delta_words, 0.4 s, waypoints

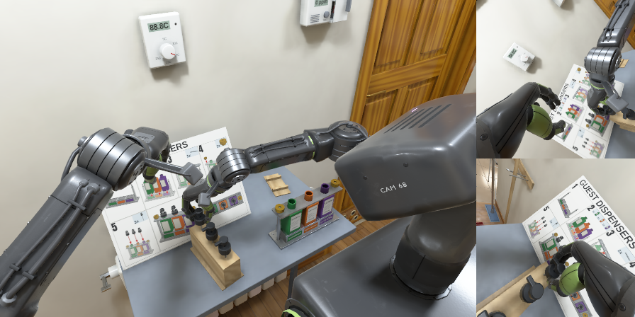R -127 591 561, 0 100 -1, -90 1 44, 24, tips 15 28 124, 24 67 125, 6 67 125, -10 40 58, -21 40 53. L -182 357 477, -22 90 37, -16 35 -93, 31, tips 15 -24 124, 24 -70 125, 6 -70 125, -10 -40 66, -21 -39 60. Base. Camera 1625, -2 58 82, 100 4 0

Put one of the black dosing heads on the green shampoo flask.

R up 64 near 1 tipaway 0 close 15t502518495i498490497m500491497r500500499l500501499 L right 0 tipaway 0 open 1t500500500i499500500m500500500r500500500l500499499 B500500500
